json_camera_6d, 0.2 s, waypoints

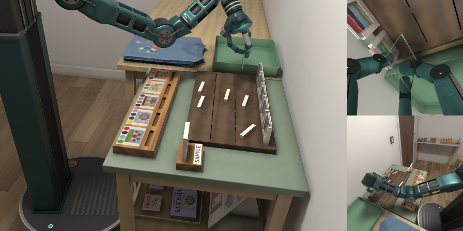R 258 -240 1276, 26 78 57, -35 -47 81, 20, tips 0 -27 152, 0 0 146, -24 14 153. Base. Camera 649, 3 -83 -56
{"arm": {"position": [0.258, -0.240, 1.276], "rotation": [-0.899, 0.412, -0.150, -0.351, -0.470, 0.810], "gripper": 0.020, "thumb": [0.000, -0.027, 0.152], "index": [0.000, 0.000, 0.146], "middle": [-0.024, 0.014, 0.153]}, "base": [0.000, 0.000, 0.000]}

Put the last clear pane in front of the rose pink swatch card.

{"arm": {"position": [0.298, -0.245, 1.265], "rotation": [-0.900, 0.415, -0.134, -0.350, -0.502, 0.791], "gripper": 0.023, "thumb": [0.000, -0.025, 0.152], "index": [-0.008, -0.005, 0.140], "middle": [-0.022, 0.013, 0.152]}, "base": [0.000, 0.000, 0.000]}
